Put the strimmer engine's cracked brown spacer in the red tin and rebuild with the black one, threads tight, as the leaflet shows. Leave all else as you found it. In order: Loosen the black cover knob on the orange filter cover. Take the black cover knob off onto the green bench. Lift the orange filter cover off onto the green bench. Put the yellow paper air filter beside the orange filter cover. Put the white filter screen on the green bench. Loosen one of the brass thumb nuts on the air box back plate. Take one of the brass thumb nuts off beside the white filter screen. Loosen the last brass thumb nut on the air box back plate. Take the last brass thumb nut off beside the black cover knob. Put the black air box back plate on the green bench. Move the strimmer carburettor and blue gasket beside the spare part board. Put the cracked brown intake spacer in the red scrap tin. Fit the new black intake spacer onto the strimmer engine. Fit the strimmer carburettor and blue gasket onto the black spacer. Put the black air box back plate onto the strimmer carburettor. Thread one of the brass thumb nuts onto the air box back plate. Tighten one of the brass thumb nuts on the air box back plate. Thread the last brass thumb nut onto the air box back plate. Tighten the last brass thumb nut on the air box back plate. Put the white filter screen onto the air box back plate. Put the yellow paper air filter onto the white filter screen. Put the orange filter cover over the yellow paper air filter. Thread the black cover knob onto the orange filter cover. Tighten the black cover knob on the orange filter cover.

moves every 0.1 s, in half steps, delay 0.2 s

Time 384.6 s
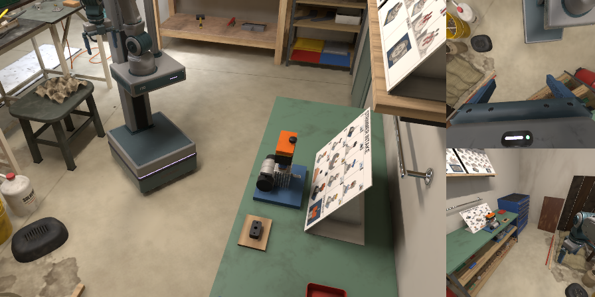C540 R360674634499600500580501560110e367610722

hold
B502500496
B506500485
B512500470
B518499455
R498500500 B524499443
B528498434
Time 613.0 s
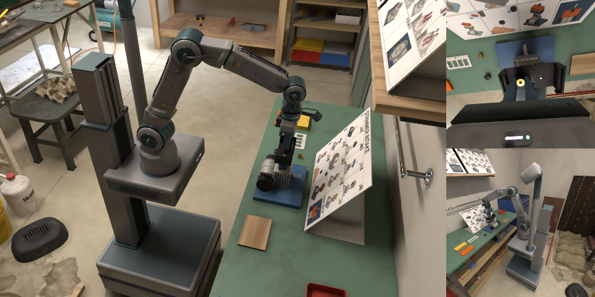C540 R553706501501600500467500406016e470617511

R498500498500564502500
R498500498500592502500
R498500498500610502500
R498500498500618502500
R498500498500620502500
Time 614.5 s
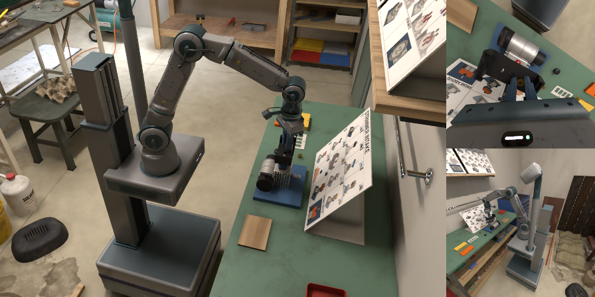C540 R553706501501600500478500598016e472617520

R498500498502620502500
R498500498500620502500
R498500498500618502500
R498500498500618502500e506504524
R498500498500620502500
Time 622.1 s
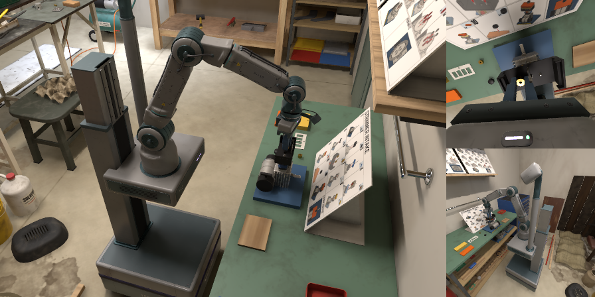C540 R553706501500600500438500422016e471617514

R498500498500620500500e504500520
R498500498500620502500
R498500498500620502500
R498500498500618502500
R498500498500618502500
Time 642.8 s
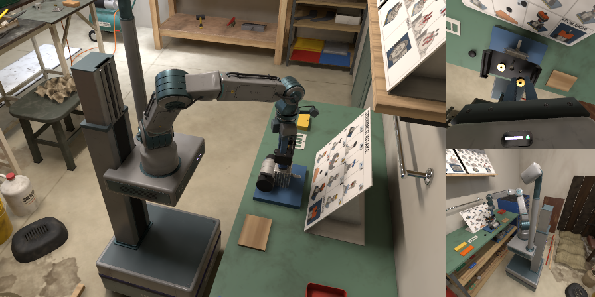C540 R547701490500600501512501401016e462629470

hold
R500500500
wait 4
R502502500
R504506500e508510490
R506508500e510516484
R506508500e510516482
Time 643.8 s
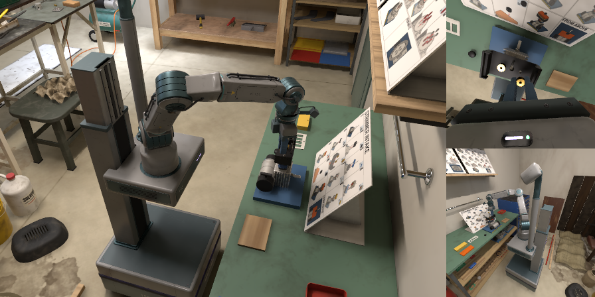C540 R547701490500600501512501401016e463631469

R508510502e510514486
R508510502e510510492
R506510502
R502506500
R500506500
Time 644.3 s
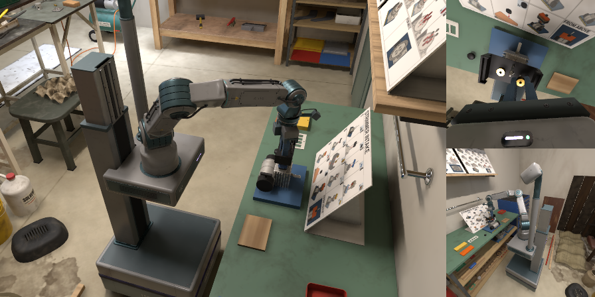C540 R549704490500600501512501401016e465634466

R500508500
R500510500
R498512500
R498510500
hold
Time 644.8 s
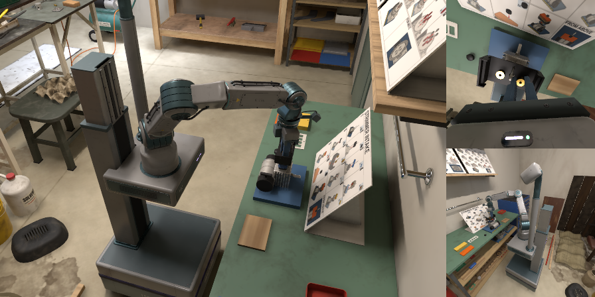C540 R549706490500600501512501401016e466634465

hold
R500500500
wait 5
R498500500500532500500
R498500500500570500500
R498500500500596502500
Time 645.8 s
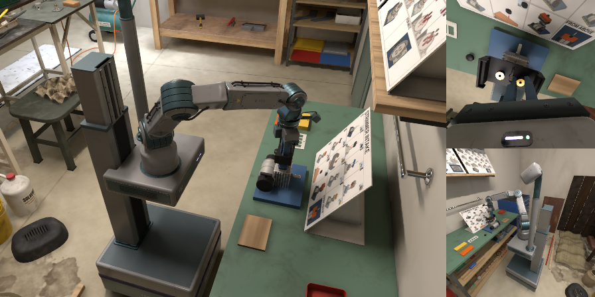C540 R549706490500600501509501400016e466633467

R498500500500610502500
R498500500498618502500
R500502500498620502500
R500502498500620502500e501476544
R500500498500620500500
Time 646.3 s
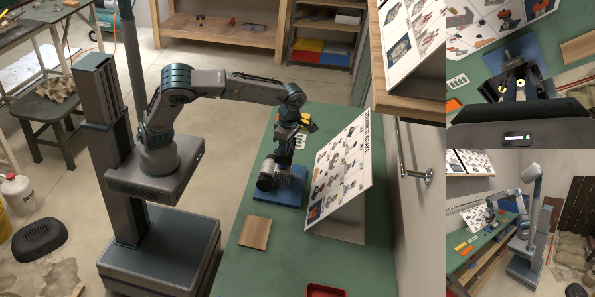C540 R549706490500600501433501426016e465626476

R500500498498618500500
R500502498498618502500
R498500496500618502500e503490530
R498500496500618502500
R498500496500620502500
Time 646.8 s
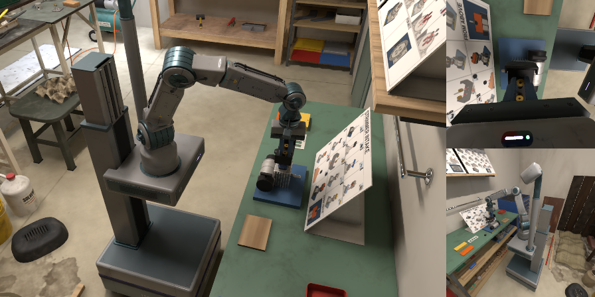C540 R550706490500600500403500525016e466621488

R498500496498620502500
R498500496500618502500
R496500496500618502500
R496500496500618502500
R496500496500618502500e502496516
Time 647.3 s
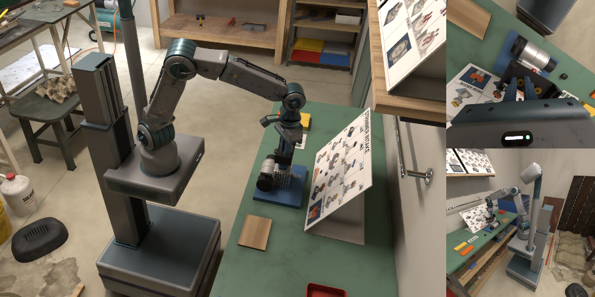C540 R550706490500600501477500597016e466619496

R496500496500618502500
R496500498500620502500
R496500498500620502500
R496500498500618502500
R496500498500618502500
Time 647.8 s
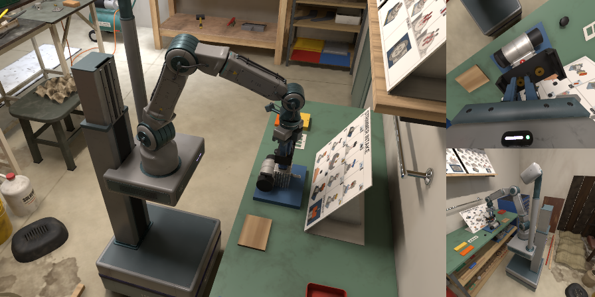C540 R550706490501600500575499566016e467617501

R496500498500618502500
R496500498500618502500
R496500498500618502500e502498510
R496500500500618502500
R496500500500618502500
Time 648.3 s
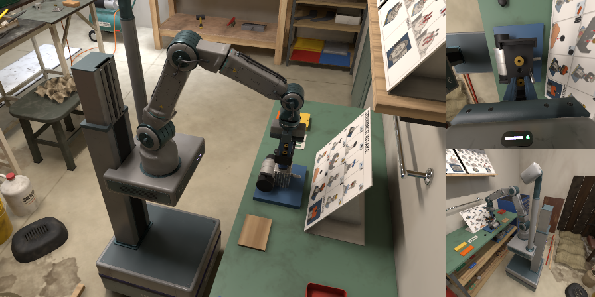C540 R550706490500600500593500464016e468617506

R496500500500618502500
R498500500500614502500
R498500500500582502500
R498500500500548502500
R498502498500532502500e506502514
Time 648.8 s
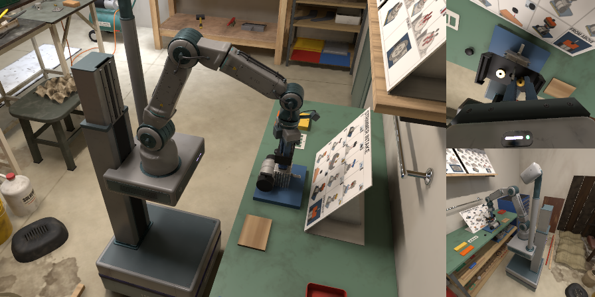C540 R549706490501600500514500401016e469616510

R498502498500530502500e511502536
R498504498500528502500e519504556
R498502498500524502500e519506558
R498502498500514500500
R498502498500504500500
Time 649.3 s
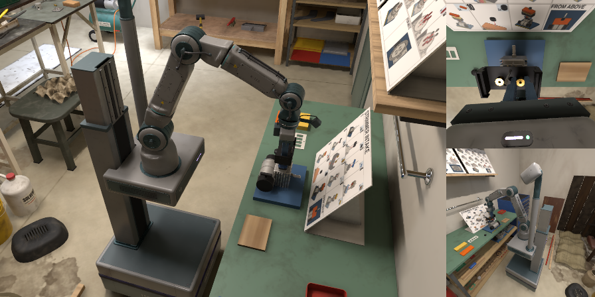C540 R549706490500600500478500402016e471616517

hold
hold
R500500500500500500500
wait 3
R500500500500500500510
R500500498500500500509
hold
